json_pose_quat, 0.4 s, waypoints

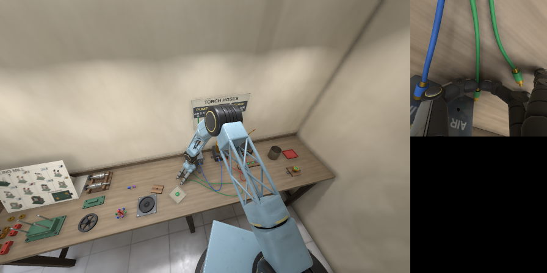R 559 495 806, 5 11 -99, -86 51 1, 0, tips 0 -13 158, 30 118 162, 0 8 160, -30 110 169. Base. Head 15 45. Camera 18 225 1814, 68 19 -71, 27 -96 0
{"arm": {"position": [0.559, 0.495, 0.806], "rotation": [0.049, -0.491, 0.869, 0.036], "gripper": 0.000, "thumb": [0.000, -0.013, 0.158], "index": [0.030, 0.118, 0.162], "middle": [0.000, 0.008, 0.160], "ring": [-0.030, 0.110, 0.169]}, "base": [0.000, 0.000, 0.000], "head": [0.268, 0.784]}

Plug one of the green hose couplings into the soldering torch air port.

{"arm": {"position": [0.549, 0.486, 0.829], "rotation": [0.060, -0.460, 0.884, 0.053], "thumb": [0.000, -0.004, 0.153], "index": [0.030, 0.105, 0.171], "middle": [0.000, -0.006, 0.152], "ring": [-0.030, 0.103, 0.173]}}
